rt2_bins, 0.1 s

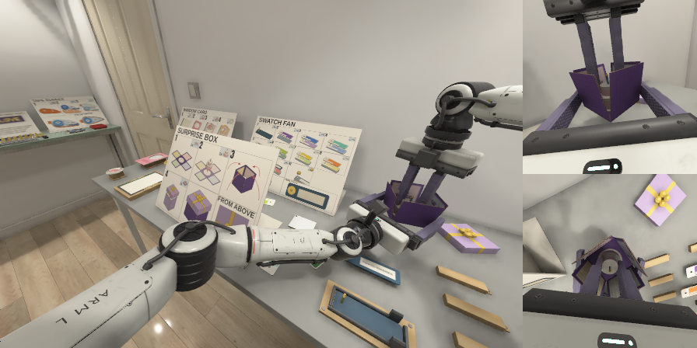R 571 -339 954, 1 1 -100, -83 -55 -1, 31. L 575 -347 940, 55 -83 0, -83 -55 0, 119. Base. Camera 160 10 1246, 87 10 -47, 11 -99 0

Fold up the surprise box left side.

0 128 128 126 128 128 128 199 128 128 128 128 128 128 28 128 128 128
